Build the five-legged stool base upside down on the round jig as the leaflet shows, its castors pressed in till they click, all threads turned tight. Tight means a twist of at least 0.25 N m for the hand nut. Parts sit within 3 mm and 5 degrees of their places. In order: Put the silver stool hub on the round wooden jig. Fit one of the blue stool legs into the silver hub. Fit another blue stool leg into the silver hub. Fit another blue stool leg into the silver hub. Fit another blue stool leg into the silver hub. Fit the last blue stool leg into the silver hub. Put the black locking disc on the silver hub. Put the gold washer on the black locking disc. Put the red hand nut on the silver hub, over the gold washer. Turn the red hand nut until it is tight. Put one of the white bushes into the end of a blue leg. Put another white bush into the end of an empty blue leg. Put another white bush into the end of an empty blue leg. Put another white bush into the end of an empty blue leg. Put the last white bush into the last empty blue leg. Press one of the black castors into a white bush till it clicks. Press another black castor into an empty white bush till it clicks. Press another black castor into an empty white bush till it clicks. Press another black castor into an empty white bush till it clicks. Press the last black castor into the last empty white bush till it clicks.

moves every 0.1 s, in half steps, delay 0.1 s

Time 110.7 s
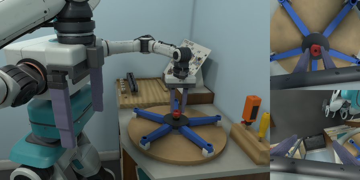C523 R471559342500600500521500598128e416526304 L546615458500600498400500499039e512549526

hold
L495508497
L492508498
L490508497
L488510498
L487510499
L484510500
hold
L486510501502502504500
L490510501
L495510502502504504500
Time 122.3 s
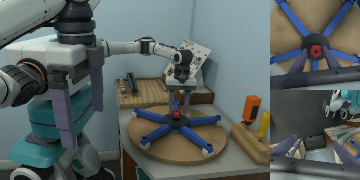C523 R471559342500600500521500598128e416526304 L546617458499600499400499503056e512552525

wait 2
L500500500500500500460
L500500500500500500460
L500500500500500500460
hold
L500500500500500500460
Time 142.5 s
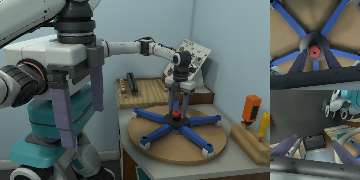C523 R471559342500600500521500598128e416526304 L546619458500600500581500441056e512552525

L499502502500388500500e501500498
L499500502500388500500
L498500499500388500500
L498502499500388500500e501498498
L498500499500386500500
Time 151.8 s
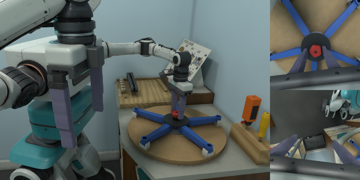C523 R471559342500600500522500598128e416526304 L546619458500600500465500594041e512553525

L500500500500500500490
L500500500500500500490
L498500499500516500490
L498500499500556500500
L498500499502588501500e502496497
L498500499502598501500
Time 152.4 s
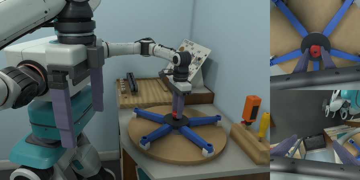C523 R471559342500600500521500598128e416526304 L546619458500600500484500599039e512553525

L498500499502598501500
L497500501502598501500
L497500501502600501500e501494498
L497500501502600501500
L497500501501592498500
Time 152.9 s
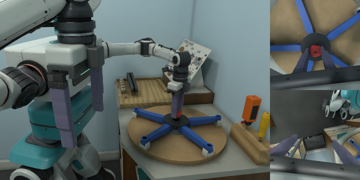C523 R471559342500600500521500598128e416526304 L545619458500600500571500571039e512552525

L498500499501572498500
L498500499501554498500
L498500499501548498500
L498500499501548498500e502492501
L498500499501548498500
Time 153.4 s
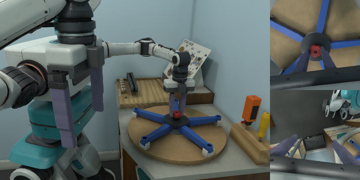C523 R471559342500600500521500598128e416526304 L545619458500600500599500512039e512553525

L498500499501548498500
L498500499501548498500
L498500499501548498500
L498500499501548498500
L498500499501548498500
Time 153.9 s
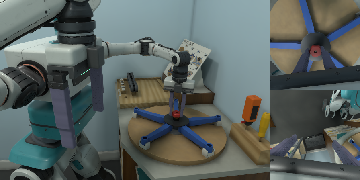C523 R471559342500600500522500598128e416526304 L545619458500600500594500466039e512552525

L498500499501550498500
L498500499501550498500
L498500499501548498500e501492503
L498500499501544498500
L498500499500532500500
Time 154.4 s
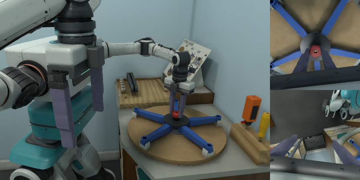C523 R471559342500600500521500598128e416526304 L545619458500600500569500428039e512552526

L500500500500496500500
hold
L500500500500492500500
hold
hold
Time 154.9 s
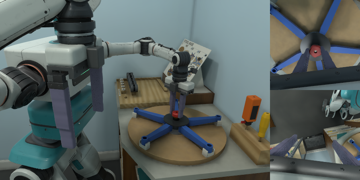C523 R471559342500600500521500598128e416526304 L545619458500600500564500423039e512552526

L500500500500518500500
L500500500500536500500
L500500500500530500500
hold
hold
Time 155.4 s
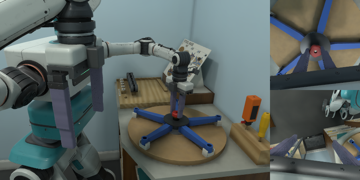C523 R471559342500600500521500598128e416526304 L545619458500600500552500414039e512552526

L500500500500504500517
hold
hold
hold
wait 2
L500494500
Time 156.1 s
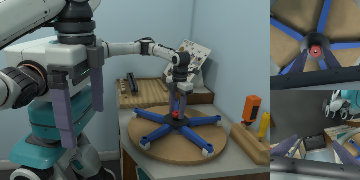C523 R471559342500600500522500598128e416526304 L545619458500600500550500414056e512552526

L499468502
L495438509500498500500
L477430537500484500500
L458438570501468498500e462470571
L445458593503454499500e447476585
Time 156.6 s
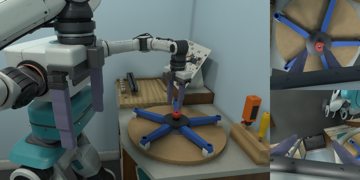C523 R471559342500600500522500598128e416526304 L542606464501600500557500418056e510548529

L439478599503446499500
L440492597504444500500
L445494593504444500500
L448498588504442500500
L448500583504442500500
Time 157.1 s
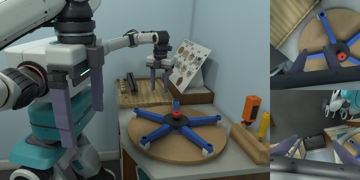C523 R471559342500600500521500598128e416527304 L526601490503600503590499457056e493546552

L449500581506442501500
L450498580506442501500
L451498578503444502500
L454500577505444503500
L454500577505442503500
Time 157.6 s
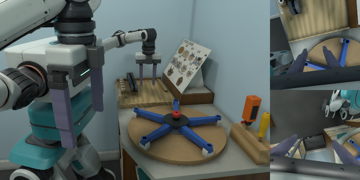C523 R471559342500600500521500598128e416527304 L512601513500600507599500511056e472549566

L452498576505444503500
L449498577505444503500
L448498579505444503500
L448498579504444505500
L446500582504444505500e409496506
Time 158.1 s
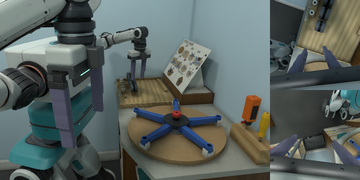C523 R471559342500600500522500598128e416527304 L497600536492599509575500566056e444554573

L444504586502444504500e402478499
Re497496501 L441508591502444504500e399462488
L440526593504448505500e403442480
L444546590504454505500e418432474
L457570572503466502500e446452478
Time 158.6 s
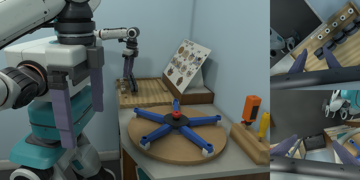C523 R471559342500600500522500598128e416526304 L482605559484599505537501593056e422545570

L470592549502478501500e474486490
L486590524
L496570507501498498500
L498538499
hold
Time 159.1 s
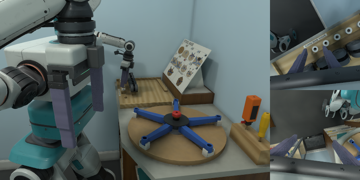C523 R471559342500600500521500598128e416526304 L477626568483598503523501597056e415540568

hold
hold
hold
hold
L500500500500500500479
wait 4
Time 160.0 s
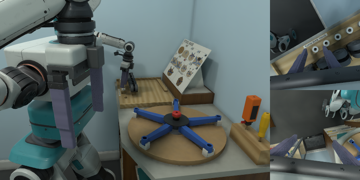C523 R471559342500600500522500598128e416526304 L477626568483599504523500597050e415540568

hold
L502508501
L502524501502496501500
L502530501
L501528498500498500500
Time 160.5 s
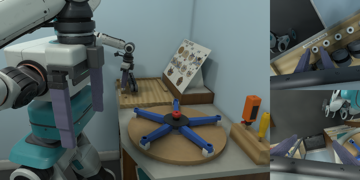C523 R471559342500600500521500598128e416526304 L477628568483598504522500598035e416540568

L500520500
hold
hold
hold
L500500500500500500465
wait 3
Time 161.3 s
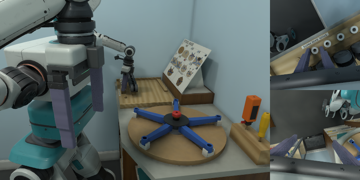C523 R471559342500600500521500598128e416526304 L477633568483598504521500598035e418540569

hold
hold
L500482500
L500452500e482500495
L503420495e481500494
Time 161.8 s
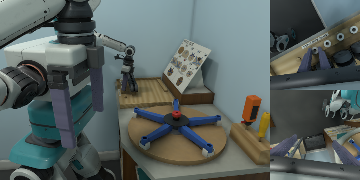C523 R471559342500600500522500598128e416526304 L477631568483598504521500598022e418540569

L508396486e489496496
L517400462499502502500e510496503
L532422428499504502500e539502513
L542452402499506502500e567510520
L545478388499506502500e587514522
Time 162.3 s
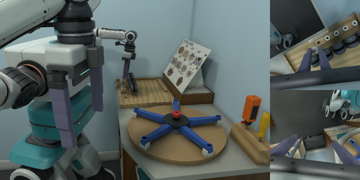C523 R471559342500600500522500598128e416526304 L481607560484599505523499597022e418540569

L542498381499508502500e599520520
L539508379497508501500e611524510
L534510379497508501500e621532502
L530512379497508501500
L526512377498508499500
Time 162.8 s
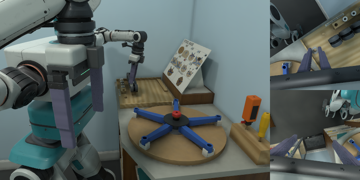C523 R471559342500600500521500598128e416526304 L492605528483598506530499595022e447546572

L520514376498508499500
L516518378498508499500
L513524381497506501500
L507534398497504501500
L504542429
